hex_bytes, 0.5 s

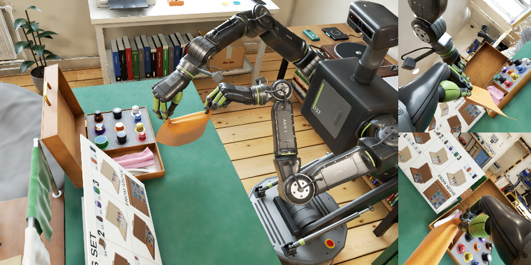R -52 643 731, -13 99 -9, -76 -15 -63, 0, tips 16 42 125, 24 50 126, 6 49 126, -10 43 56, -22 41 51. L 81 640 774, -67 71 -21, 74 67 -8, 0, tips 16 -43 126, 25 -51 126, 7 -50 127, -10 -43 56, -22 -42 51. Base. Camera 1635, 5 69 72, 100 -8 0

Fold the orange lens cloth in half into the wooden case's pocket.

7EF8078058397DD856FFF8008008008008008008008008008008008008008008008267E180F8037FA7B9FFF800800800800800800800800800800800800800800800800800800
